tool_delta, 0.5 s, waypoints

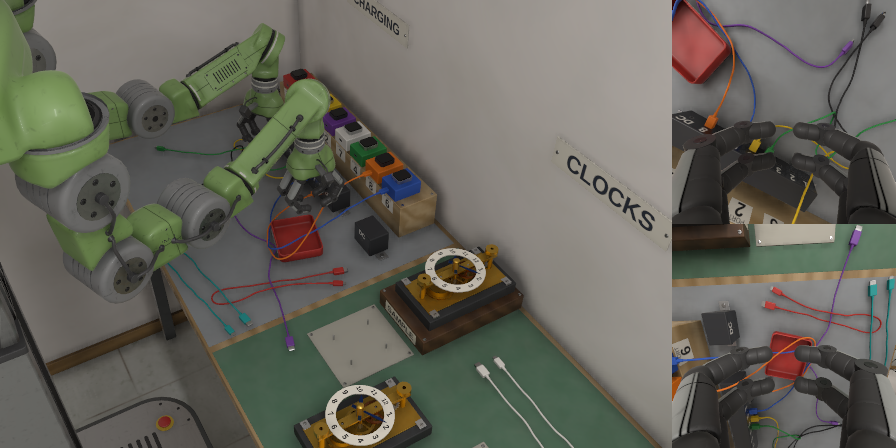R -55 999 1148, 0 100 -1, -88 0 -47, 21, tips 18 -18 131, 18 18 131, -18 18 130, -18 -18 130. L -178 1046 1417, -7 99 -12, -86 0 51, 16, tips 18 16 131, 18 -16 131, -18 -16 131, -18 17 131. Base. Camera 1966, 0 68 74, 100 1 0

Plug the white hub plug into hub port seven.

R500500500500499500500t500500500i500500500m500500500r500500500 L534502462508487399501t500500500i500500500m500499500r500500500 B500500500
